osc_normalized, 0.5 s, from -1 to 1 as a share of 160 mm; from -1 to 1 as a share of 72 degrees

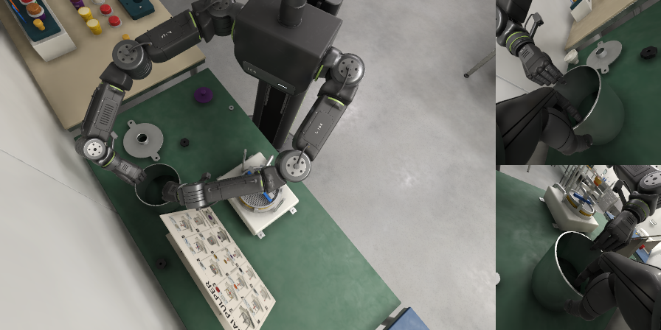R 590 -245 879, 0 -1 -100, -11 99 -1, 14, tips 12 21 104, 13 57 106, 5 37 62, -8 34 56, -18 33 50. L 574 -92 877, 0 1 -100, -11 99 1, 13, tips 12 -21 104, 12 -58 105, 6 -36 62, -8 -34 55, -18 -33 50. Base. Camera 711 188 1844, -35 -12 -93, -49 87 7

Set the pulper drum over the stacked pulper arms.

[-0.002, 0.001, -0.007, 0.000, 0.000, 0.000, 0.78, -0.001, 0.032, 0.000, 0.000, -0.045, -0.006, 0.000, 0.000, 0.000, 0.000, 0.000, 0.000, 0.000, 0.000, 0.000, -0.001, 0.003, -0.004, 0.000, 0.000, 0.000, 0.78, 0.000, -0.033, 0.000, 0.001, 0.038, 0.000, 0.000, 0.000, 0.000, 0.000, 0.000, 0.000, 0.000, 0.000, 0.000, 0.000, 0.000, 0.000]
